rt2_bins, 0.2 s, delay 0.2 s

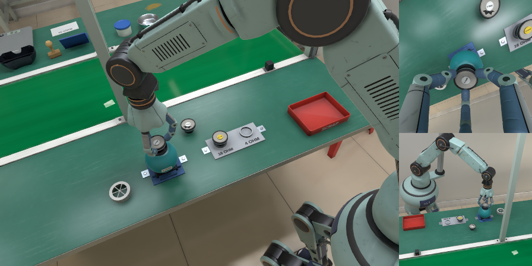R 484 233 126, 0 0 -100, -99 -14 0, 42, tips 0 -28 146, 25 14 146, -25 15 146. Base. Camera 57 443 709, 48 -41 -78, -72 -69 -8

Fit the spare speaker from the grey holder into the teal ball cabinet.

0 128 128 126 128 128 128 207 128 128 128 128 128 128 128 128 128 128 128 128
